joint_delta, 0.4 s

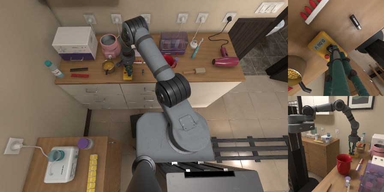R joints -21 -7 72 75 -7 40 15, 581 268 51, -4 2 -100, 0 -100 -2, 22. Torso joints 913. Base. Camera -2 168 903, 40 -1 -92, -2 -100 0

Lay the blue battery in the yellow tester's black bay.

R494496479568494409560512 B500500500
